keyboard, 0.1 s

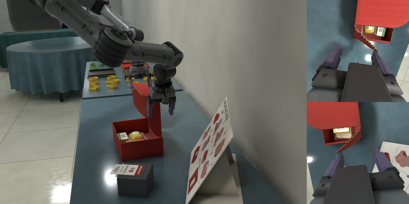R 7 481 1382, -11 93 36, 96 0 29, 82. L -83 481 1735, 7 93 -36, -98 0 -20, 82. Base. Camera 1479, -1 30 95, 100 4 0

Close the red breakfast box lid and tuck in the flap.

R> a3 w7 q2 L> s8 e3 x1
